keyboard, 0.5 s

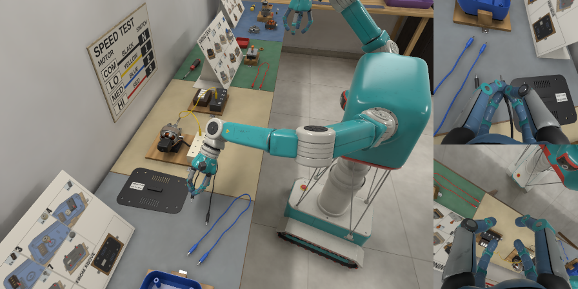R 311 437 1077, 0 100 0, -44 0 -90, 46, tips 0 -30 124, 30 0 123, 0 30 123, -30 0 123. L -83 719 500, -41 72 -56, -70 -64 -32, 2, tips 0 1 120, 7 0 123, 0 -14 121, -11 0 120. Base. Camera 823, -1 71 70, 100 1 0

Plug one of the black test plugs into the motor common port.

L> d1 r37 w99 i26 q19 j20 x2
